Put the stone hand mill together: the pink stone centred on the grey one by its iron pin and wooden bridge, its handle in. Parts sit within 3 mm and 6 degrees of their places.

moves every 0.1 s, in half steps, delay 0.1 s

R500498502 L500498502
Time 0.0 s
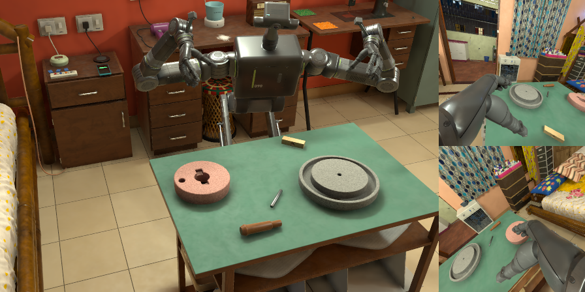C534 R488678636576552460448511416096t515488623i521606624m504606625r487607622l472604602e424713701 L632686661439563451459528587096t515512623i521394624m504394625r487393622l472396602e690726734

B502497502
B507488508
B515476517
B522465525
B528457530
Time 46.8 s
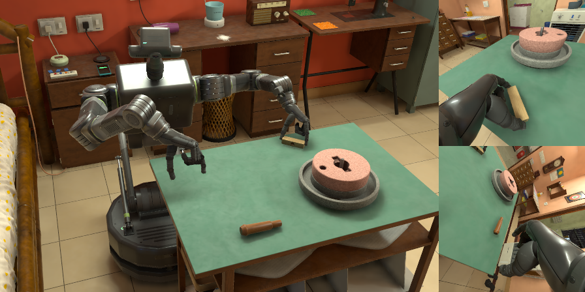C534 R479701519516591462596493526050t515502624i515591625m506543574r490540566l479539560e398699568 L575748638479585451408500540056t515502625i516405626m507456570r490460562l479461556e537735742

Lm500500497r500499497l500500498
hold
Lm500500497r500499498l500499498
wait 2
Lt502472500i500528500m500499499r500499499l500499499
L500498500
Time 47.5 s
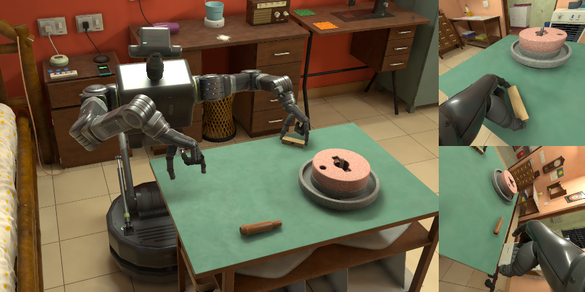C534 R479701519516591462596493526050t515502624i515591625m506543574r490540566l479539560e398699568 L575748638479585451408500540056t515502625i516404626m507456564r490459557l479460552e537735742

Le502506498
Lm500499499r499499499
L498490502
L498476500
L499452496
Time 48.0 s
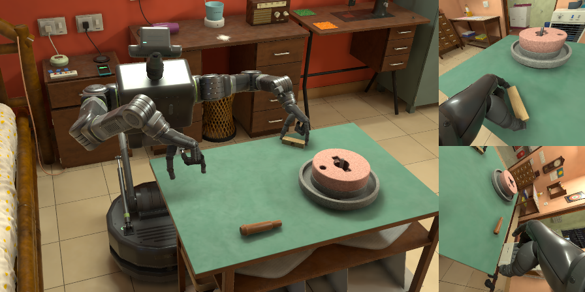C534 R479701519516591462596493526050t515502624i515591625m506543574r490540566l479539560e398699568 L575748638479585451408500540057t516502625i514405626m506455563r490458556l478459551e537735742

L502426490e542480473
L508404472506504489500e570466453
Re500496502 L515392451512512474500e590446430
L520394430520520461500t500471500i502527501r500499500e598432410
L522410418525522454500e593432391
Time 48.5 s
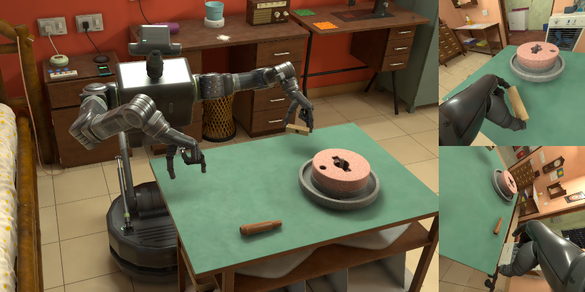C534 R479701519516591462596493526050t515502624i515591625m506543574r490540566l479539560e398698568 L578729633485588455410506543057t516502625i514405626m506455562r490458556l478459551e551728733

L523426410531524449500e581438382
L523440412532524447500e563444381
L523454414535522448500
L523468414535522450500
L523476412537520452500
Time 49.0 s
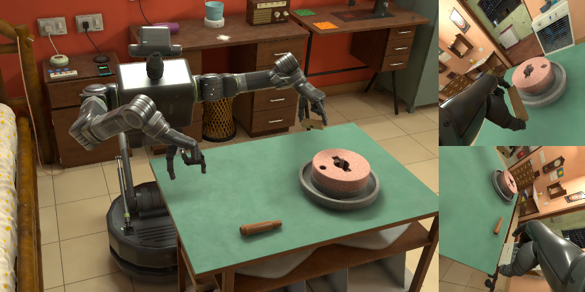C534 R479701519516591462596494526050t515502624i515591625m506543574r490540566l479539560e397698568 L586712611519596482429526566057t515502625i514404626m506455562r490457556l478459551e570712703

L525484413539520452500
L525492413541518451500
L526498415543518453500
L526506415546516455500e495482404
L526514415548516456500e488480407
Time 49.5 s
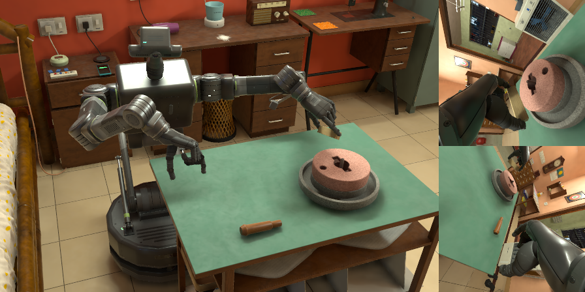C534 R479701519516591462596494526050t515502624i515591625m506543574r490540566l479539560e397698568 L594708589556582509454522586057t515502625i515404626m506455562r490457556l478459551e574706675

L525524423545514461500
L519532436538510468500
L516538457525506478500
L509532476510504488500
L505518493
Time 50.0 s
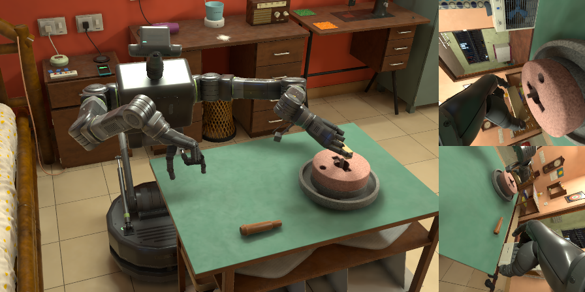C534 R479701519516591462596494526050t515502624i515591625m506543574r490540566l479539560e397698568 L601713572578556527466502594057t515501625i515404626m506455562r490457556l478459551e571704655

L500506500
hold
hold
hold
L498504502501500504500
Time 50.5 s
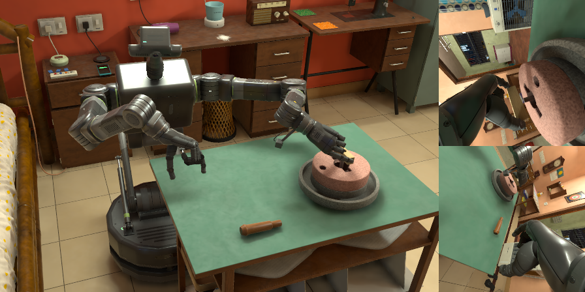C534 R479701519516591462596494526050t515502624i515591625m506543574r490540566l479539560e397698568 L602717570580553527468501595057t515501625i515404626m506455562r490457556l478459551e571705655

L499508504501500506500
L499514504499500506500
L498516502499500504500
L496518503499500504500
L496514501t499472500i502528501
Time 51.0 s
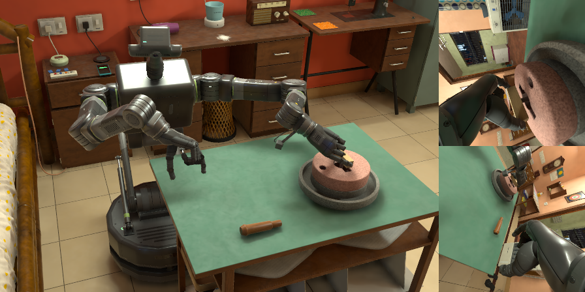C534 R479701519516591462596494526050t515502624i515591625m506543574r490540566l479539560e397698568 L602721570578557527467500595057t515501625i515404626m506455562r490457556l478459551e571706656

L496508501498500502500
hold
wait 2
L498498502498500500500t502472500
L499498504496498501500
L497500505
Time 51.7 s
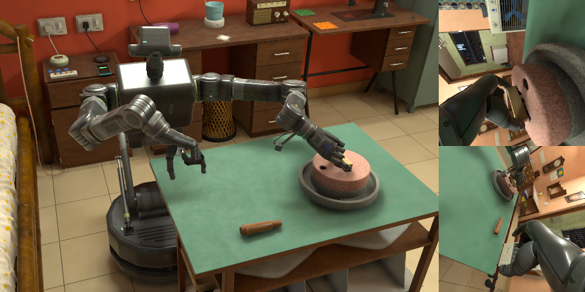C534 R479701519516591462596493526050t515502624i515591625m506543574r490540566l479539560e397698568 L602723570577558526467500595057t514501625i515404626m506455562r490457556l478459551e571707656

L496500503
L500500502
L502498502500500498500
L500500502501500496500
L496502501503500491500
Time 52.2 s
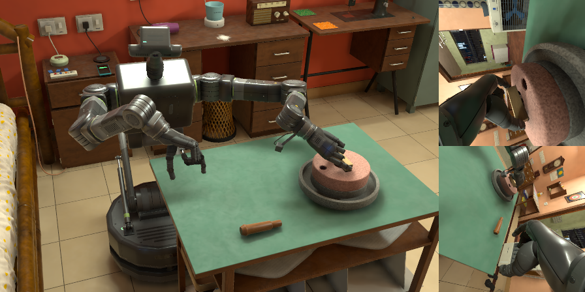C534 R479701519516591462596493526050t515502624i515591625m506543574r490540566l479539560e397698568 L602724571576559526467501594057t514501625i515404626m506455562r490457556l478459551e572707657

L494502501503500491500
L494504501503500491500t503472500
L494504501
L496506501
L496504501
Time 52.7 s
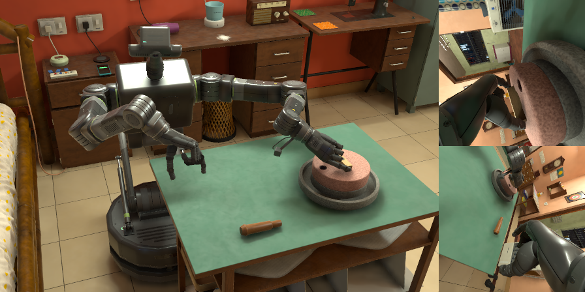C534 R479701519516591462596494526050t515502624i515591625m506543574r490540566l479539560e397698568 L602725571580554527467501594057t515501625i515404626m506455562r490457556l478459551e572708656

hold
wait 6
Lt501486501i500514501
Lt501500500i500501500
Lt500501500i500499500
Lt500501500i500499500
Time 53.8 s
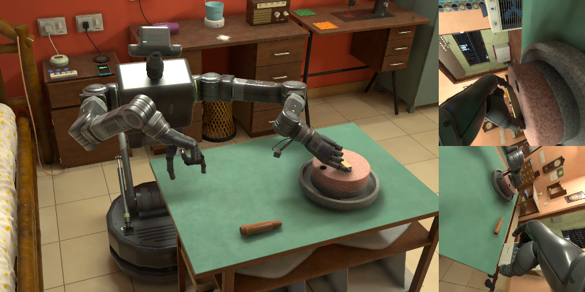C534 R479701519516591462596494526050t515502624i515591625m506543574r490540566l479539560e397698568 L601726570580553527467501594058t515502625i515403626m506455562r490457556l478459551e572708656

Lt500501500i500499500
Lt500502500i500498500
Lt501505499i500495499m500501504r500502503l500501501
Lt501506499m500502507r500503504l501502505
Lm500501508r500502507
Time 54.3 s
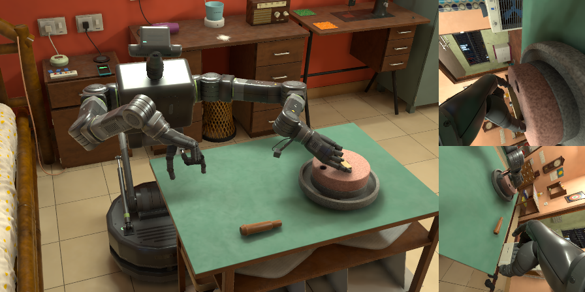C534 R479701519516591462596493526050t515502624i515591625m506543574r490540566l479539560e397698568 L601726570580553527467501594064t514506624i515399625m507455563r490458557l478459551e572708656

Lt500502500m500500506l500501503
Lm500500505r500500504l500500502
Ll500500502
Lr500500502
Ll501500502
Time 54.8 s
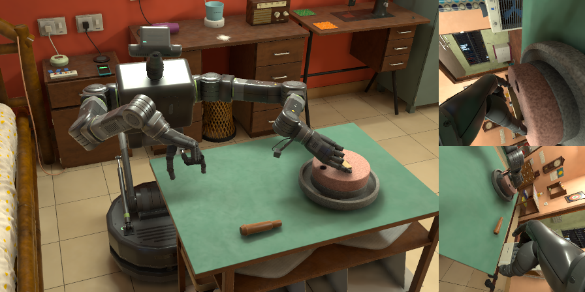C534 R479701519516591462596493526050t515502624i515591625m506543574r490540566l479539560e397698568 L601726570580553527467501594069t515510624i515397624m506457574r490460565l478461557e572708656

hold
hold
Ll500500501
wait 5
L494490501
L490480500
L483466496e496484488
L479450495e493476483
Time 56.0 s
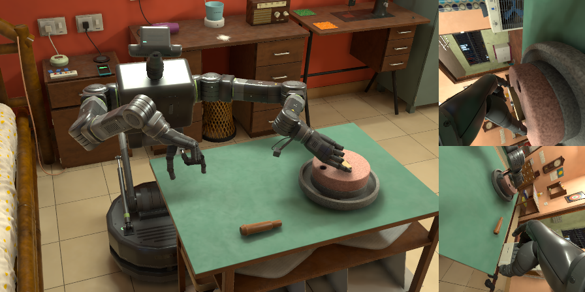C534 R479701519516591462596494526050t515502624i515591625m506543574r490540566l479539560e397698568 L601725570580553527467501594069t515510624i515397624m506457574r490460566l479461560e571708656

L475432494
L471416492
L471416494
L475422494
L481442497
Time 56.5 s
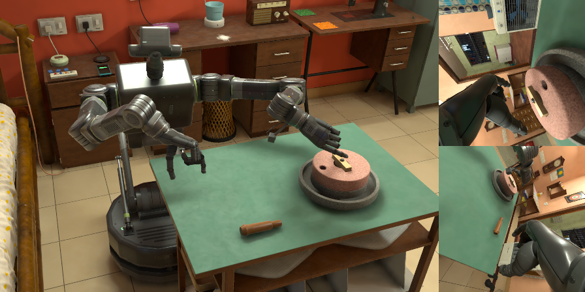C534 R479701519516591462596494526050t515502624i515591625m506543574r490540566l479539560e397698568 L595708568580554527467502594069t515510624i515397624m506457574r490460566l479461560e569701651

L486458498
L490472500
hold
hold
hold
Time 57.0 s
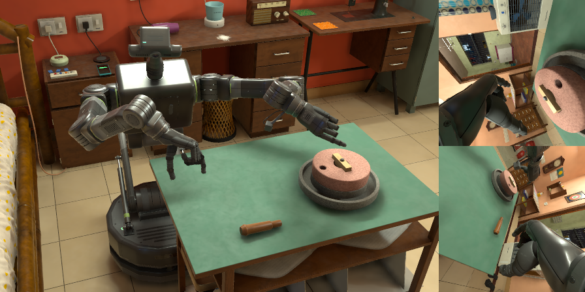C534 R479701519516591462596493526050t515502624i515591625m506543574r490540566l479539560e397698568 L592699567580554527467501594069t515510624i515397624m506457574r490460566l479461560e567697647

hold
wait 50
R485498506 L489496496t500492501i500509501
R467498511 L480496485t500486501i500514501
R438498518 L461498470498500502500t500487500i500514500e483488468
R413498527 L443502456497500505500t500490500i500511500
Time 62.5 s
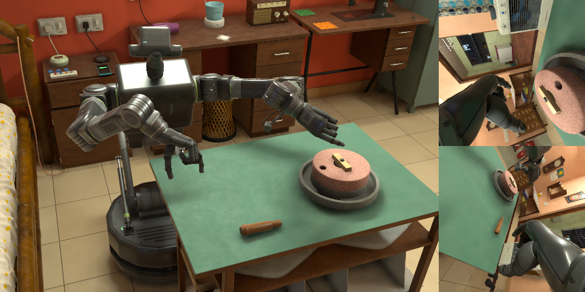C534 R477701520516591462596494526050t515502624i515591625m506543574r490540566l479539560e394699567 L590699566580554527467501594056t515503625i515406626m506457574r490460566l479461560e566697646

R386500535 L427506442497500507500t500489500i500511500
R371498540 L417512434497502509500t500493500i500505500
R363500543 L413516432498502510500i500505500
R363500545 L415520432497500509500t500497500
R361500545 L415524430497500509500t500497500e436498427
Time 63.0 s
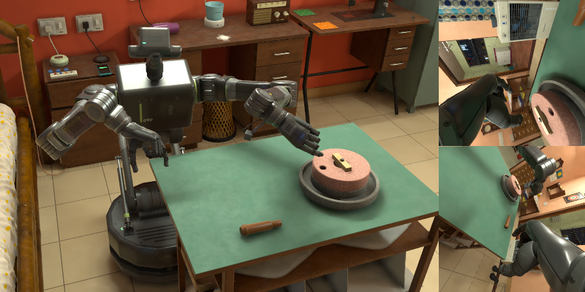C534 R448702528517591462596493526050t515502624i515591625m506543574r490540566l479539560e368707568 L572702551576559526467501595035t515488624i515420625m506457574r490460566l479461560e557695630

R363500543 L415526430495500509500t500501500e433500431
R365500543 L415530432496500511500t500494499i500508499m500500499r500500499l500500499e429506434
R363502543 L417540432498500510500t500498500i499500500m500500501r500500501l501500500e423514435
R365500543 L417544430496502511500i500498500m500500501e420518437
R365498543 L419552431495502509500l500500501e417522444
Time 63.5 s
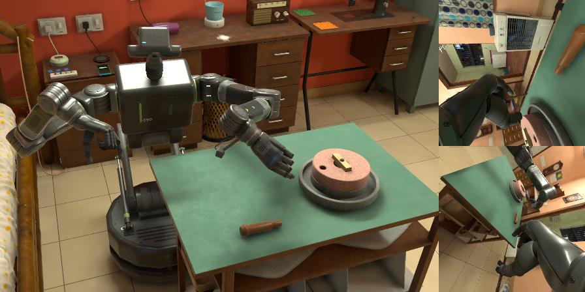C534 R416702538517591462596493526050t515502624i515591625m506543574r490540566l479539560e339714580 L552709534571566525466501594028t515485624i515426625m506457573r490460565l478461559e540696612

R367500542 L419570433495500509500
R380498538 L426578440497500509500r500500499
R408498532 L444584454497502509500
R439496521 L465582469
R470498513 L485562484
